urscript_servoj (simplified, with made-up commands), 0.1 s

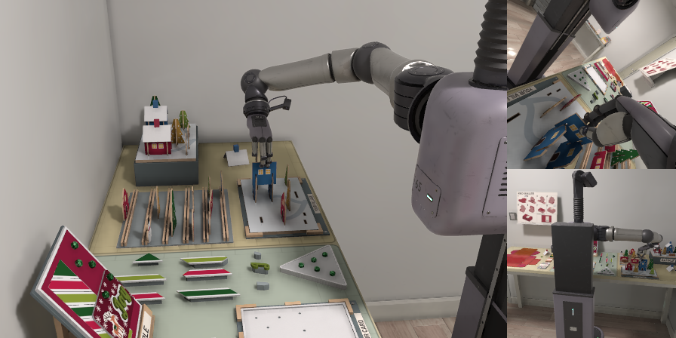R joints 83 96 80 75 -45 -93 -117, 304 -458 112, 0 11 -99, 0 99 11, 0, tips 13 34 104, 21 43 105, 6 43 105, -8 36 47. Torso joints 792. Base. Camera 451 622 614, -10 -90 -43, -99 11 1
servoj([1.4447, 1.6828, 1.4015, 1.3132, -0.7913, -1.6145, -2.0467])
rq_move(255)
set_thumb([0.013, 0.034, 0.104])
set_index([0.021, 0.043, 0.105])
set_middle([0.006, 0.043, 0.105])
set_ring([-0.008, 0.036, 0.047])
set_torso([0.792])
set_base([0.000, 0.000, 0.0000])

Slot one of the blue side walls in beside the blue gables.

servoj([1.4400, 1.6801, 1.3915, 1.3094, -0.7869, -1.6046, -2.0570])
set_thumb([0.018, 0.066, 0.085])
set_index([0.015, 0.026, 0.096])
set_middle([0.004, 0.028, 0.095])
set_ring([-0.008, 0.036, 0.048])
